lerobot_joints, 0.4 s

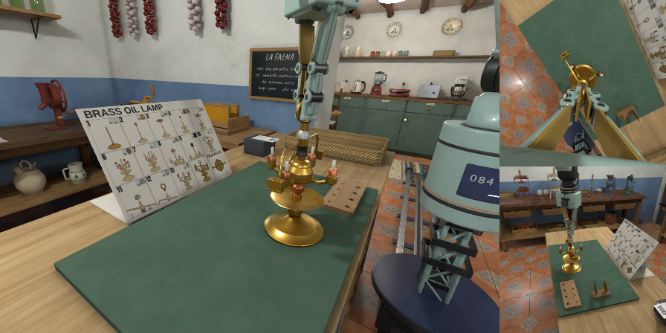R joints 33 35 94 0 51 6, 706 -433 296, 0 0 -100, -63 -78 0, 7. Torso joints 162. Camera 1180 -260 355, -79 -50 -35, -55 84 3
{"j1.pos": 32.6, "j2.pos": 35.0, "j3.pos": 94.2, "j4.pos": 0.0, "j5.pos": 50.7, "j6.pos": 6.1, "grip.pos": 4, "t1.pos": 162.1}

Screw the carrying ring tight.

{"j1.pos": 32.6, "j2.pos": 35.0, "j3.pos": 94.1, "j4.pos": -0.1, "j5.pos": 50.8, "j6.pos": 43.9, "grip.pos": 0, "t1.pos": 162.1}
